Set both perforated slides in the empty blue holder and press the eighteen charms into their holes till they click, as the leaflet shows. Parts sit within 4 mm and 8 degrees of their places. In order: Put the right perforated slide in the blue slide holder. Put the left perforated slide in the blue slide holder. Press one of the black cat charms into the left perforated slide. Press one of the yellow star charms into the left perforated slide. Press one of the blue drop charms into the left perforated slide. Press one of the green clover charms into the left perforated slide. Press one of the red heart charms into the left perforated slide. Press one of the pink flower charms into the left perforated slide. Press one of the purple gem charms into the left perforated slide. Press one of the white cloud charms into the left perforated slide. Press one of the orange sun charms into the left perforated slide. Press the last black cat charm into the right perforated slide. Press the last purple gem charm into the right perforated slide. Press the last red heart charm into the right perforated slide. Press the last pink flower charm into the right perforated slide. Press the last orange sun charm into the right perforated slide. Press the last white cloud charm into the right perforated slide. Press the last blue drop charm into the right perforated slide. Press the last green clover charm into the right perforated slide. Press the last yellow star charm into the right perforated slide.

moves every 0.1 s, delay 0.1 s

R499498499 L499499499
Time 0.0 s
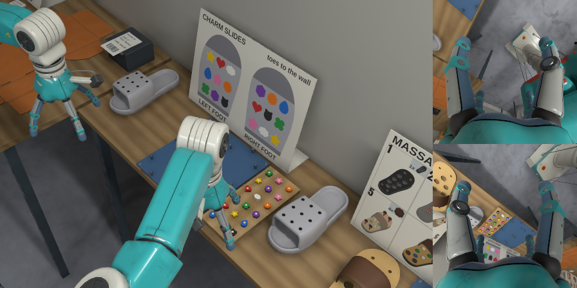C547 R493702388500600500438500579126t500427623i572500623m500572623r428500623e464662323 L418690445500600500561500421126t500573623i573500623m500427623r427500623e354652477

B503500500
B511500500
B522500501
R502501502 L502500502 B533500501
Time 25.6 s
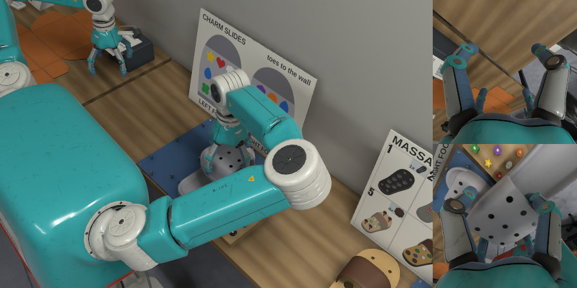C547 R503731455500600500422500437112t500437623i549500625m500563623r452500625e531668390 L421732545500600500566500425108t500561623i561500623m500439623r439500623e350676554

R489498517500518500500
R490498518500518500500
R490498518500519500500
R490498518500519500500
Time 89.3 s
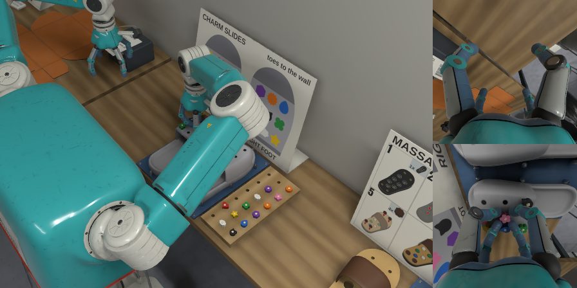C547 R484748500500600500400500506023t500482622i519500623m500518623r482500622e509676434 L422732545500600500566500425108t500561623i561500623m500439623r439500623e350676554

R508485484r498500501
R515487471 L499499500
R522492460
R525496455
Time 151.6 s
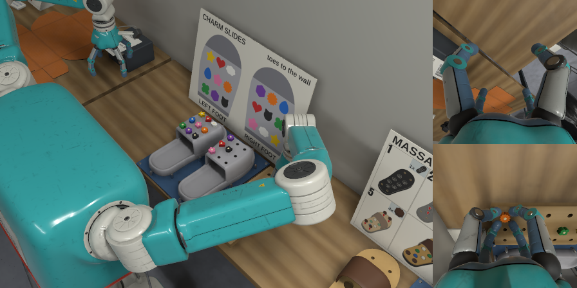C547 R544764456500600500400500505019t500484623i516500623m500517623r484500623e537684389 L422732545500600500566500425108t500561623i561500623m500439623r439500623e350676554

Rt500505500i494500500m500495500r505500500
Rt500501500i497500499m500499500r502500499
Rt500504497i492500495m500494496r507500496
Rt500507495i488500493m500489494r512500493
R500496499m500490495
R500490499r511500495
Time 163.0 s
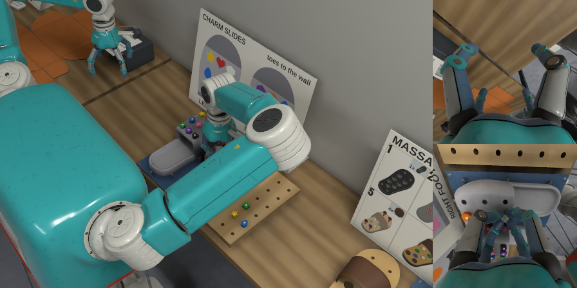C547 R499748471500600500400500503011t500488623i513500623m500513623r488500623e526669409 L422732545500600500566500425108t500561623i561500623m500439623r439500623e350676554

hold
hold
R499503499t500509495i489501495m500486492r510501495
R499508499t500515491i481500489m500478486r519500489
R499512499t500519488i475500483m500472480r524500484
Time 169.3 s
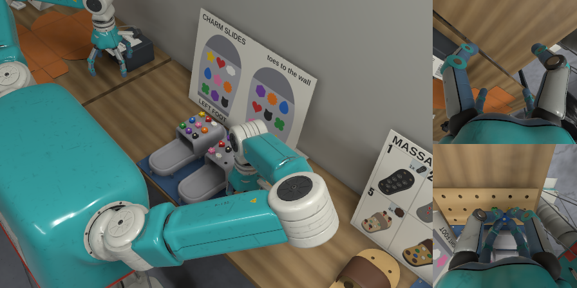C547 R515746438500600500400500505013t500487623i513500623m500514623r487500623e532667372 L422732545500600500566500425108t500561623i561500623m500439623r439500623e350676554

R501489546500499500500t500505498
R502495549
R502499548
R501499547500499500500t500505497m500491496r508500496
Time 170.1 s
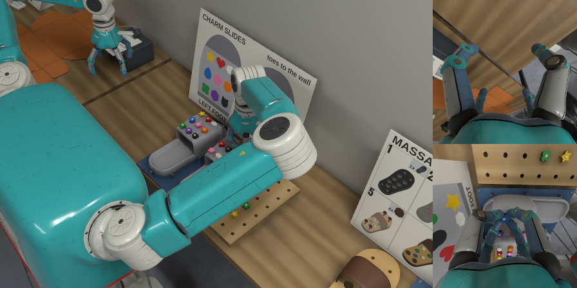C547 R515744476499600499400499503012t500487622i513500623m500513623r487500622e528672407 L422732545500600500566500425108t500561623i561500623m500439623r439500623e350676554

R500505506i490500495m500490495r509500496
R500503501
hold
R499499500t500506497
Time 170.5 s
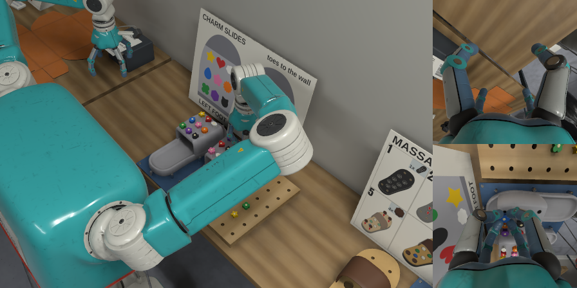C547 R515746478500600500400500503012t500487622i513500623m500513623r487500622e528673409 L422732545500600500566500425108t500561623i561500623m500439623r439500623e350676554

hold
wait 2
R499500498
R499503498
R500506499
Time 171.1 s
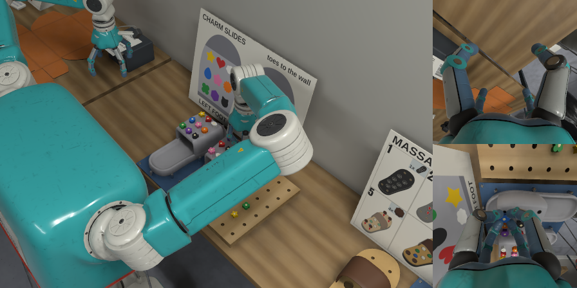C547 R515746478500600500400500503012t500487622i513500623m500513623r487500622e528673409 L422732545500600500566500425108t500561623i561500623m500439623r439500623e350676554

R500507499
hold
R499500499
hold
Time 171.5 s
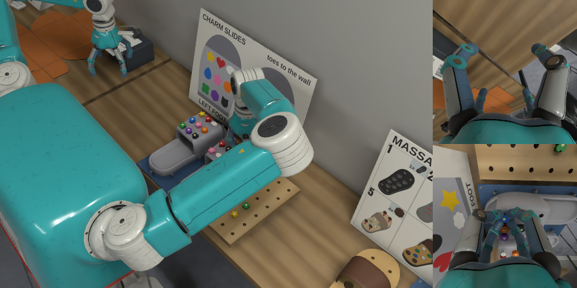C547 R515749478500600500400500503012t500487622i513500623m500513623r487500622e528674409 L422732545500600500566500425108t500561623i561500623m500439623r439500623e350676554

hold
R500503500t500508496i487500494m500487494r512500494
R500508500t500514492i479500487m500479487r520500488
R499511499t500518488i473500481m500473481r526500482
R499515499
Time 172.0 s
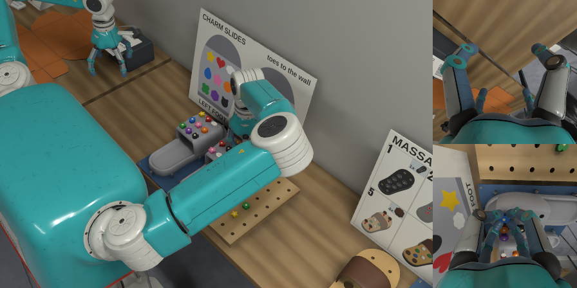C547 R515749478500600500400500503011t500488622i512500622m500512622r487500622e528675410 L421732545500600500566500425108t500561623i561500623m500439623r439500623e350676554

R499515499i473500482m500473482
R500512499t500517489
R500503499
R500497499
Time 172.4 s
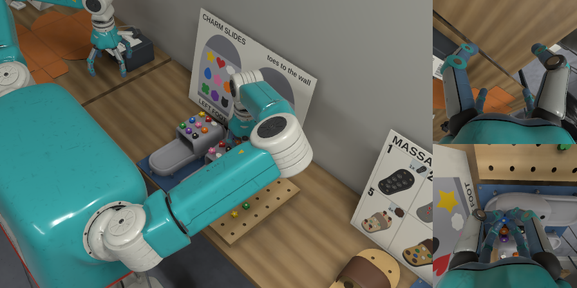C547 R515750478500600501400500503010t500488621i511500622m500512622r488500621e528675410 L421732544500600500566500425108t500561623i561500623m500439623r439500623e350676554

R500496499
hold
Rt500512494i480500488m500480488r519500489
hold
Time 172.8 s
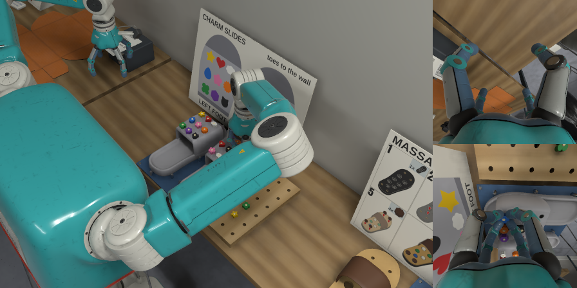C547 R515749478500600500400500503010t500488621i511500622m500512622r488500622e528675410 L422732545500600500566500425108t500561623i561500623m500439623r439500623e350676554

Rt500509495i485500491m500485491r514500492
Rt500503498i494500497m500494497r505500497
Rt500500499i501500500m500501500r499500500
Rt500498500i502500500m500502500r498500500
Rt500497500i503500500m500503500r498500500
Rt500497500i503500500m500503500r497500500
Ri503500500
Rt500500499m500502500
hold
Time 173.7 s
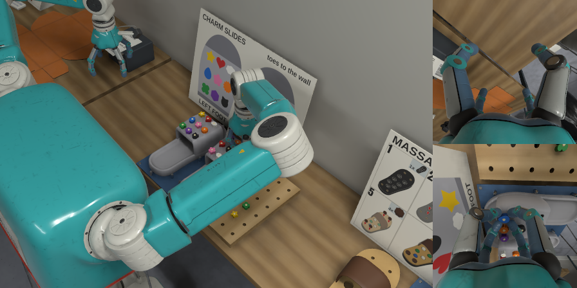C547 R515749478500600500400500503019t500484622i516500623m500516623r483500622e528675410 L422732545500600500566500425108t500561623i561500623m500439623r439500623e350676554

hold
R499498499
R499493499
R500487497t500499501i503500500m500502500
R499484485t500498501r499500500
R499486470t500497501m500502500r498500500
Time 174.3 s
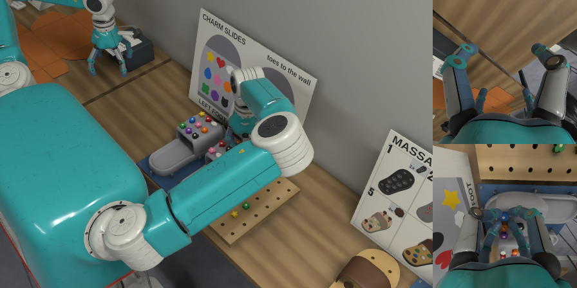C547 R515747478500600500400500503020t500484621i517500623m500517623r483500622e528674409 L422732545500600500566500425108t500561623i561500623m500439623r439500623e350676554

R499491457500501500500t500497501e507486461
R499497450m500501501r498500501e507489455
R499505448500501500500e507495454
R500514451500502500500e506501458
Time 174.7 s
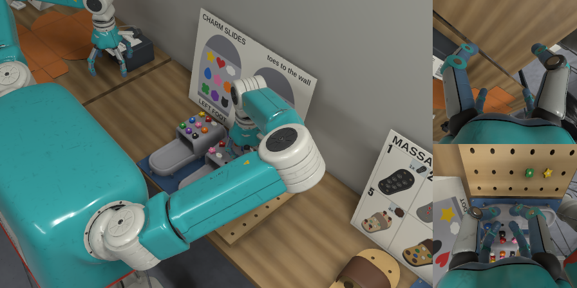C547 R516744458500600500400500504025t500481623i519500623m500519623r480500623e532668388 L422732545500600500566500425108t500561623i561500623m500439623r439500623e350676554

R500526462
R499536474
R499534487
R499527495
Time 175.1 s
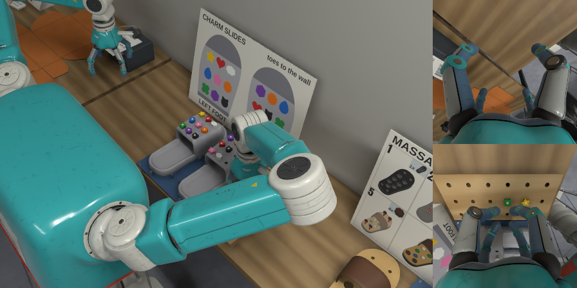C547 R516756444500600500400500506026t500480623i519500623m500520623r480500623e535673380 L422732545500600500566500425108t500561623i561500623m500439623r439500623e350676554

R499518499
R500511500
R500505500
hold
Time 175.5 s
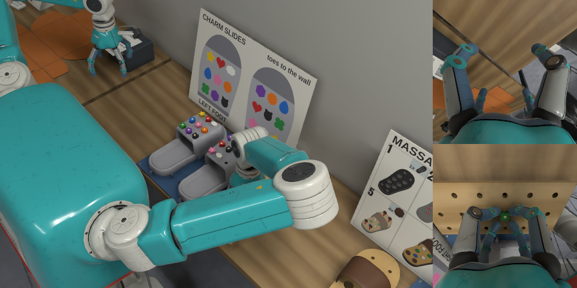C547 R516764443500600500400500506026t500480623i519500623m500520623r480500623e536676382 L422732545500600500566500425108t500561623i561500623m500439623r439500623e350676554

R499500499
hold
hold
hold
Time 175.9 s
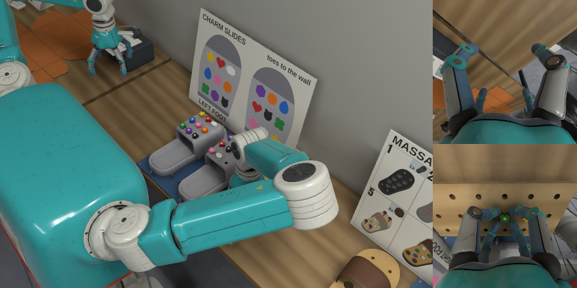C547 R516764443500600500400500506026t500480623i519500623m500520623r480500623e536677382 L422732545500600500566500425108t500561623i561500623m500439623r439500623e350676554

Rt500504501i496500501m500494500r505500500
hold
Rt500505500i496500500m500494500r506500500
Rt500506500i494500500m500494500r506500500
Rt500501499i494500499m500499499r506500499
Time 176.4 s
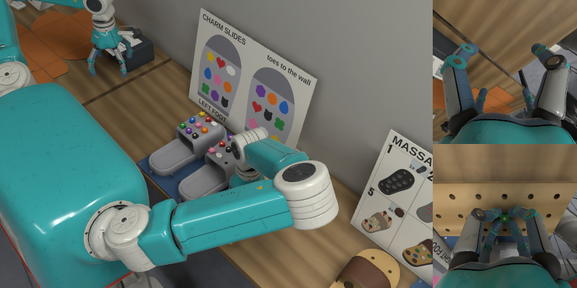C547 R516764443500600500400500506017t500485624i516500624m500515624r484500624e536677382 L422732545500600500566500425108t500561623i561500623m500439623r439500623e350676554

Rt500502499i498500499m500496498r503500498
Rt500506497i493500496m500491496r508500496
Rt500509496i489500494m500487494r512500494
R500495500
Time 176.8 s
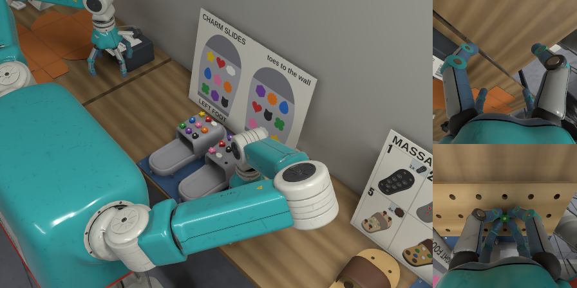C547 R516764443500600500400500506015t500485624i514500623m500514624r486500624e536677382 L422732545500600500566500425108t500561623i561500623m500439623r439500623e350676554

R500489500i490500495
R499479500r511500495
R498467502
R497461510500499500500e492481500
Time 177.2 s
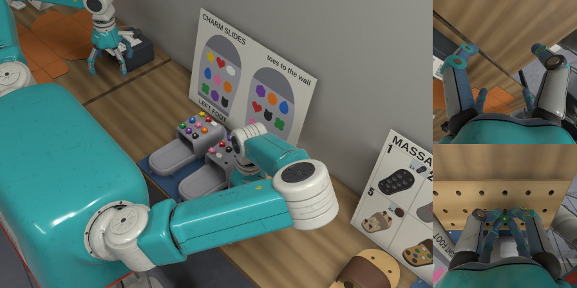C547 R516756443500600500400500506015t500485623i514500623m500514624r486500623e535673380 L422732545500600500566500425108t500561623i561500623m500439623r439500623e350676554

R495461522e491481514
R493469534500499500500
R491482544500499500500
R490493547500499500500
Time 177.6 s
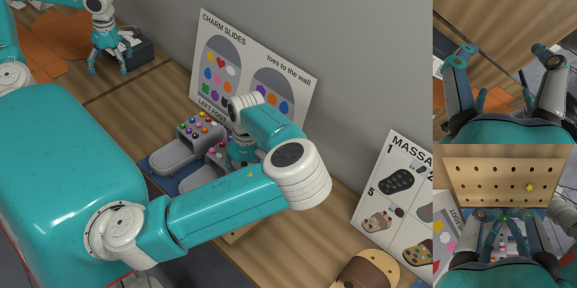C547 R513743457500600500400500504015t500485623i514500623m500514624r486500623e531667391 L422732545500600500566500425108t500561623i561500623m500439623r439500623e350676554

R490498545500499500500
R492501533500499500500
R495505518
R498506507
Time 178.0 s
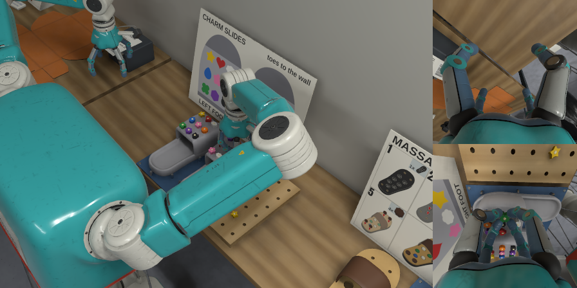C547 R509744472500600499400500503015t500485623i514500623m500514624r486500623e528670405 L422732545500600500566500425108t500561623i561500623m500439623r439500623e350676554

R499503502
hold
hold
R500499499
hold
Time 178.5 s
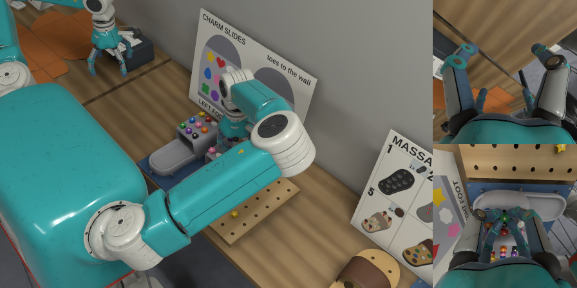C547 R509746473500600500400500503015t500485623i514500623m500514624r486500623e528670406 L422732545500600500566500425108t500561623i561500623m500439623r439500623e350676554

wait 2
R500501500
R500503500
R500505499
R500506499
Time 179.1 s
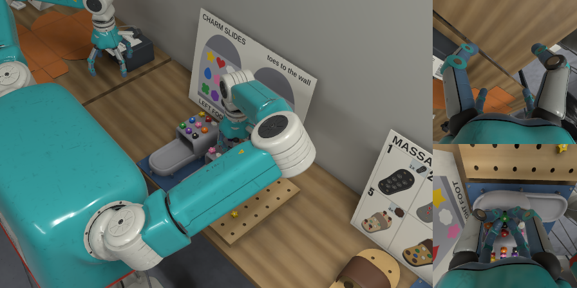C547 R509747473500600500400500503015t500485623i514500623m500514624r486500623e528671406 L422732545500600500566500425108t500561623i561500623m500439623r439500623e350676554

R500504499
hold
R499499500
hold
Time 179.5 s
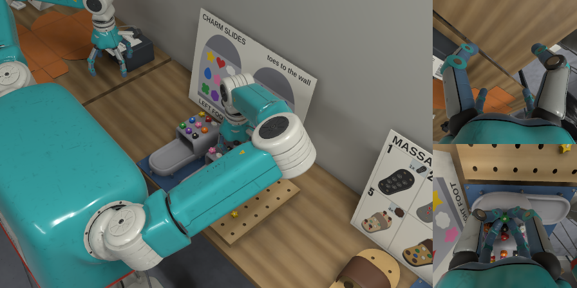C547 R510748473500600500400500503015t500486623i514500623m500514624r486500623e528672406 L422732545500600500566500425108t500561623i561500623m500439623r439500623e350676554

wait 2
R499503500t500513493i483500491m500482490r518500490
R499508500t500519488i475500483m500473482r526500482
R500512499t500520487i473500481m500472480r528500481
R500515499m500472481r527500482
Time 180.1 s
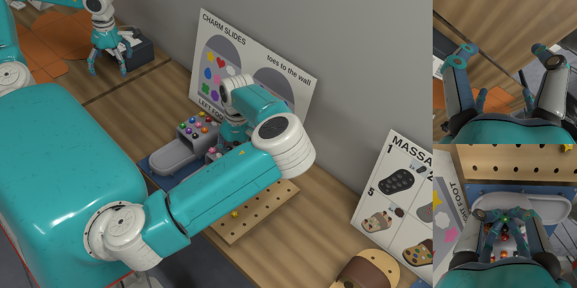C547 R509749473500600501400500503013t500486623i514500622m500513623r487500622e528672407 L421732544500600500566500425108t500561623i561500623m500439623r439500623e350676554

R500515499m500472481r527500482
R500512499
R500504499
R500497499
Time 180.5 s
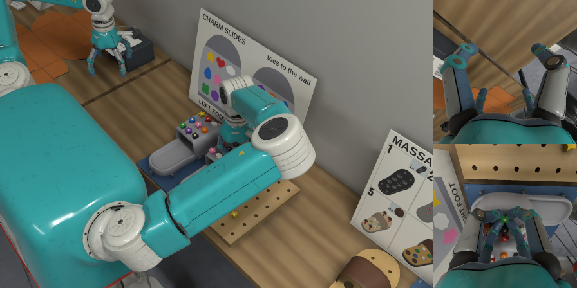C547 R509750473500600501400500503013t500486622i513500622m500513623r487500622e529673407 L421732545500600500566500425108t500561623i561500623m500439623r439500623e350676554

R500497499
hold
R499498499
hold
Rt500515492i479500488m500478487r522500487
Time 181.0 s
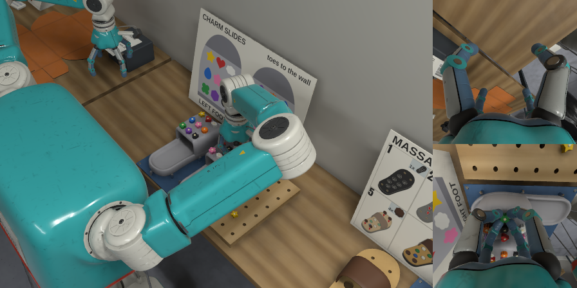C547 R510749473500600500400500503014t500486623i514500623m500513623r486500623e528672406 L422732545500600500566500425108t500561623i561500623m500439623r439500623e350676554

Rt500505498i492500497m500492497r508500497
Rt500499500i501500500m500501500r499500500
Rt500498500i502500500m500502500r498500500
Rt500497499i503500499m500503499r497500499
Rt500497499m500503499r497500499
hold
Rt500499500m500503500r497500500
R499498499i502500501
R499492499
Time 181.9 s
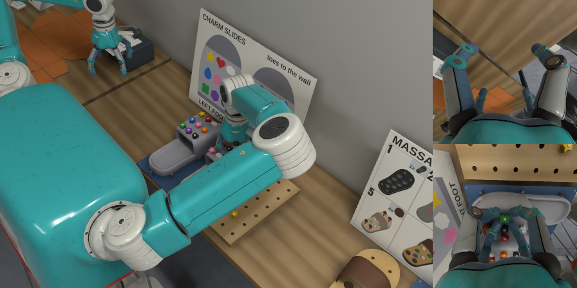C547 R510749473500600500400500503023t500481622i517500622m500517622r482500622e528672407 L422732545500600500566500425108t500561623i561500623m500439623r439500623e350676554

R499487497r499500501
R499485484t500499501
R499486468i501500500e503486471
R498491455500501500500
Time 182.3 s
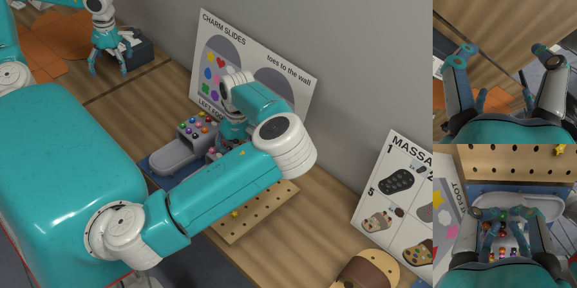C547 R509744468500600500400500503025t500481623i519500623m500519623r480500623e529668399 L422732545500600500566500425108t500561623i561500623m500439623r439500623e350676554

R497497449500502500500m500501500
R497505448
R497513451500501500500
R497525462
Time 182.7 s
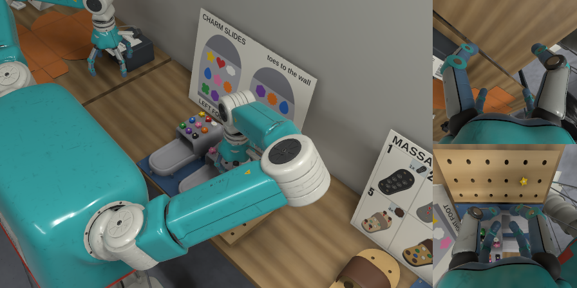C547 R509745446500600501400500505026t500480623i520500623m500520623r480500623e532667380 L422732545500600500566500425108t500561623i561500623m500439623r439500623e350676554

R498535473
R499535486
R499528495e505512508
R499519498
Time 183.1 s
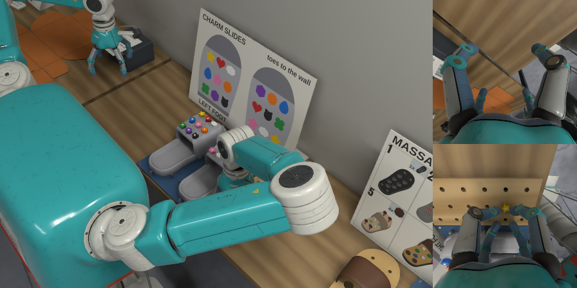C547 R509759437500600500400500505026t500480623i520500623m500520623r480500623e535673378 L422732545500600500566500425108t500561623i561500623m500439623r439500623e350676554

R499511499
R500505500
R500501500
hold
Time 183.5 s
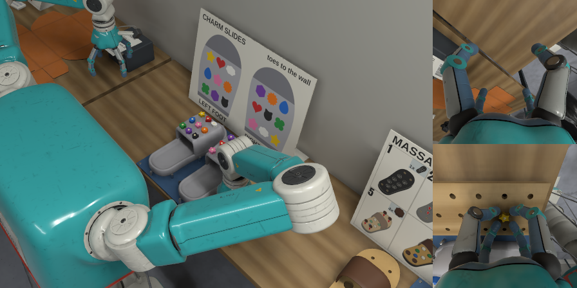C547 R509764436500600500400500505026t500480623i520500623m500520623r480500623e535675379 L422732545500600500566500425108t500561623i561500623m500439623r439500623e350676554

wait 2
Rt500505500i496500500m500496500r505500500
hold
Rt500506500i495500500r506500500
Rt500506500i495500500m500496500r506500500
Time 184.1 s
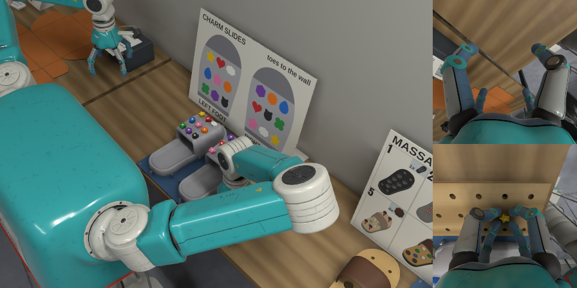C547 R508764436500600500400500505019t500484623i517500623m500517623r484500623e535675379 L422732545500600500566500425108t500561623i561500623m500439623r439500623e350676554

Rt500505500i495500500m500496500r506500500
Rt500502499i498500499m500499500r503500499
Rt500505497i493500496m500494497r507500496
R499500500t500507495i489500494m500490494r511500493
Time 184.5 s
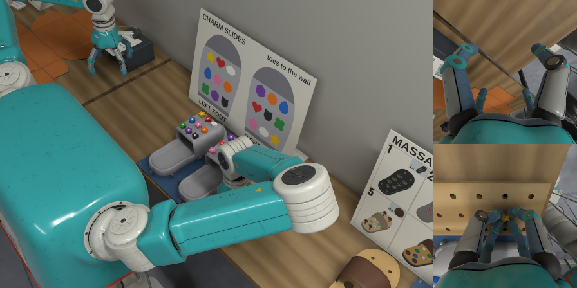C547 R509764436500600500400500505016t500487624i515500624m500516624r486500624e535675379 L422732545500600500566500425108t500561623i561500623m500439623r439500623e350676554

R499497500i490500495
R500490500r510500495
R500479500t500506497m500491496r509500496
R499466501
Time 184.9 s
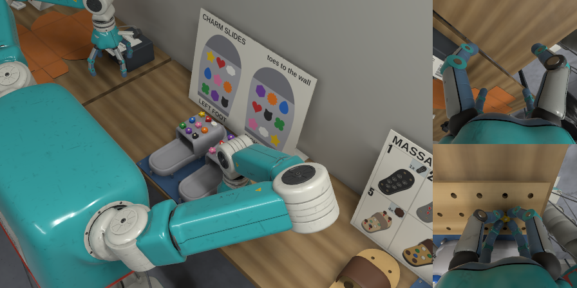C547 R509762437500600500400500505014t500488622i514500623m500515622r488500623e535673378 L422732545500600500566500425108t500561623i561500623m500439623r439500623e350676554

R497460510
R496461524500499500500
R494470536e492485530
R493483544499499500500e492491543
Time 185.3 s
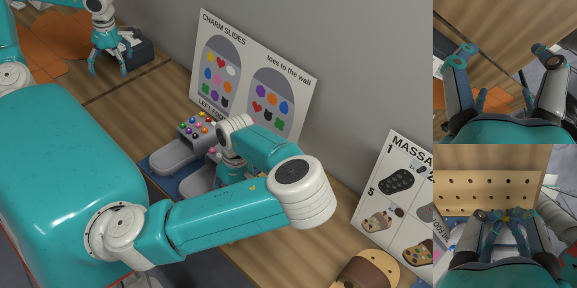C547 R507746444500600501400500504014t500488623i514500623m500515622r488500623e531666382 L422732545500600500566500425108t500561623i561500623m500439623r439500623e350676554

R492493547500499500500
R492498546500499500500
R494502535
R496505519
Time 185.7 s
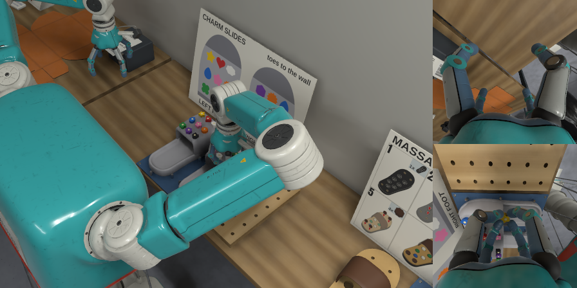C547 R504744463500600499400500503014t500488623i514500623m500515622r488500623e528667401 L422732545500600500566500425108t500561623i561500623m500439623r439500623e350676554

R498505507
R500503502
hold
hold
